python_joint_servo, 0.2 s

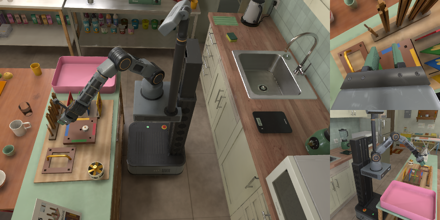R joints -38 39 92 122 -36 96, 576 278 165, 63 -15 -76, -24 -97 0, 34. Torso joints 516. Base. Camera 106 1133 1336, -8 -62 -78, -100 4 7
arm.servo_j([-0.656, 0.676, 1.608, 2.126, -0.633, 1.676])
arm.gripper.move(0.034)
torso.move(0.516)
base.move(0.000, 0.000, 0.000)

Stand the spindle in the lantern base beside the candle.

arm.servo_j([-0.623, 0.769, 1.389, 2.208, -0.684, 1.521])
